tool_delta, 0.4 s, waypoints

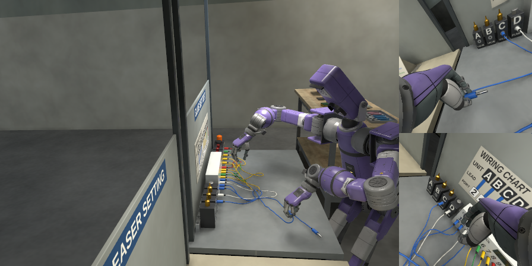R 191 674 1540, 0 100 0, -98 0 -22, 27, tips 15 26 124, 23 68 126, 6 67 126, -10 40 66. L 375 808 1199, -3 99 10, 94 -1 35, 8, tips 14 -34 125, 25 -56 126, 6 -58 125, -10 -43 56. Base. Camera 899, -2 32 95, 100 5 0

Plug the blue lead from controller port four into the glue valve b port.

R500500500500500500501t500500500i500500500m500500500r500500499 L459444496508499420492t503484495i497509496m500505498r500501501
